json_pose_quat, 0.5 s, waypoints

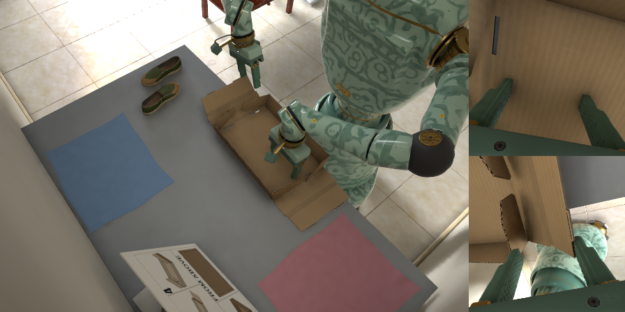R 409 -173 72, 1 34 -94, -3 -94 -34, 60. L 491 94 15, 0 0 -100, -2 -100 0, 80. Base. Camera 941 429 926, -33 -41 -85, -80 60 2
{"right": {"position": [0.409, -0.173, 0.072], "rotation": [0.173, -0.985, 0.018, -0.004], "gripper": 0.060}, "left": {"position": [0.491, 0.094, 0.015], "rotation": [0.000, 1.000, -0.010, 0.002], "gripper": 0.080}, "base": [0.000, 0.000, 0.000]}

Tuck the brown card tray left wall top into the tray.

{"right": {"position": [0.411, -0.157, 0.090], "rotation": [0.174, -0.985, 0.018, -0.003]}, "left": {"position": [0.492, 0.094, 0.005], "rotation": [0.000, 1.000, -0.010, 0.001]}}
